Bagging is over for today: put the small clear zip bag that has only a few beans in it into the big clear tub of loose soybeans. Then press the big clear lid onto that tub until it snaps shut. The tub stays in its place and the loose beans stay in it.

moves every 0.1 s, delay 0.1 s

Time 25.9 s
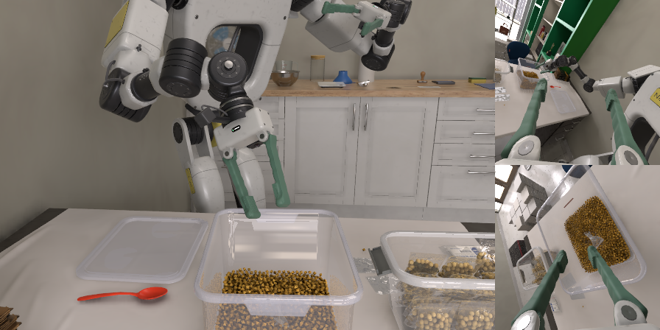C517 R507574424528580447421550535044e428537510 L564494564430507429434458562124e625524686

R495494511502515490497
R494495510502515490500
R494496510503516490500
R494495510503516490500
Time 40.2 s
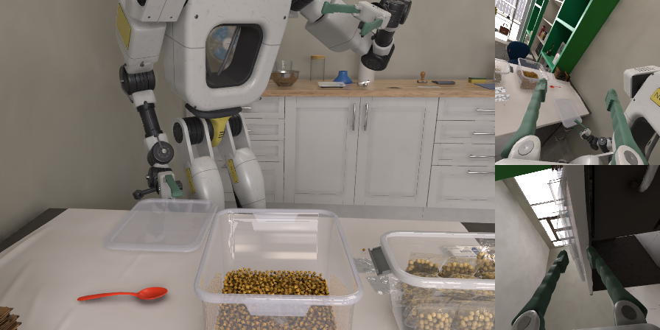C517 R449620546537500407500600500040e404540638 L564494564430507429434458562124e625524686

hold
hold
R499500500500500500460
hold
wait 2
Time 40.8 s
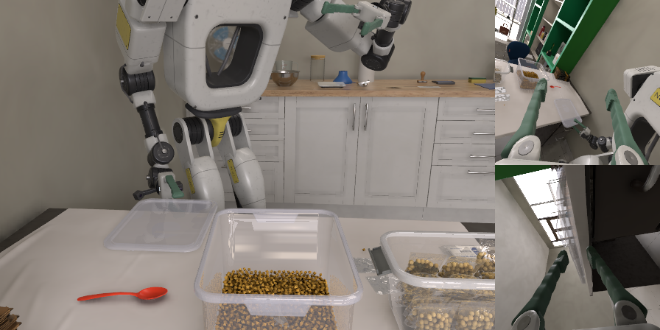C517 R449620545537500407500600500040e404540637 L564494564430507429434458562124e625524686

hold
hold
hold
hold
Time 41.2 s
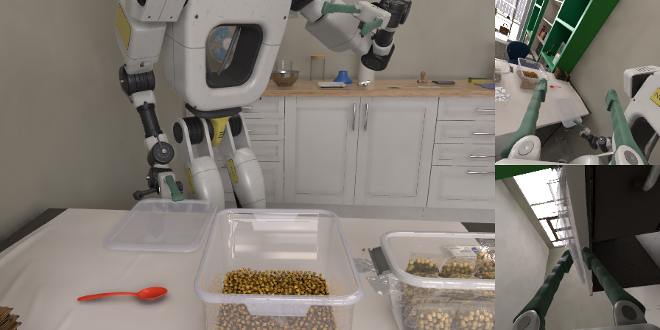C517 R449620545537500407500600500012e404540637 L564494564430507429434458562124e625524686

hold
hold
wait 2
R503488497498500500500
R507475494497500501500
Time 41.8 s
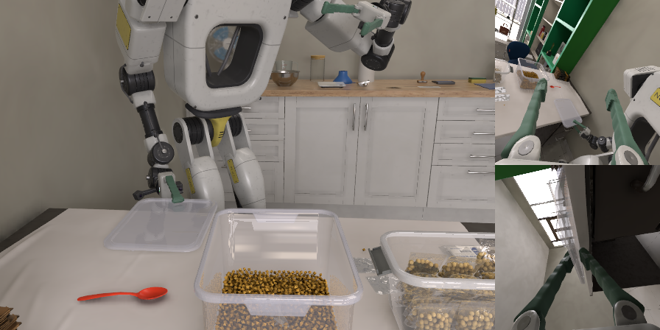C517 R449620545537500407500600500009e404540637 L564494564430507429434458562124e625524686

R516467489496500501500
R525464485496499500500
R531463481
R532463480497500500500e500498503
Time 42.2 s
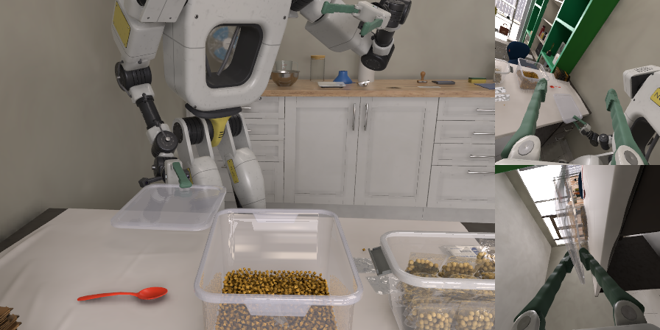C517 R457605539538496407499600496009e401537640 L564494564430507429434458562124e625524686

R532463480496500500500e503501501
R533463480497499500500e503504497
R532464478497499500500e503506495
R531466476497499500500e506509493
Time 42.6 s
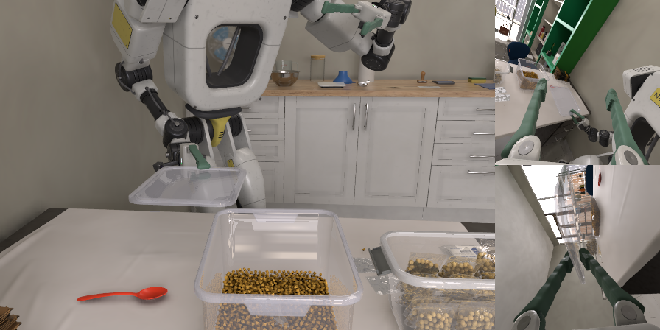C517 R472589530538494408499600493009e401536640 L564494564430507429434459562124e625524686

R531469472497499500500
R531473468
R528479463
R526484459500499500500
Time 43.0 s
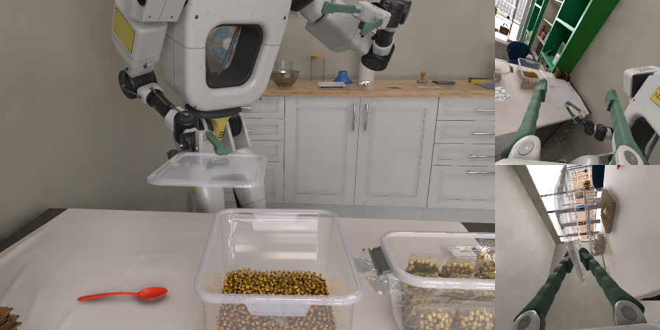C517 R485576516539491408499600490009e405542636 L564494564430507429434458562124e625524686

R524489456501499500500
R522493453502499500500
R521497452502499500500
R521499453502499500500
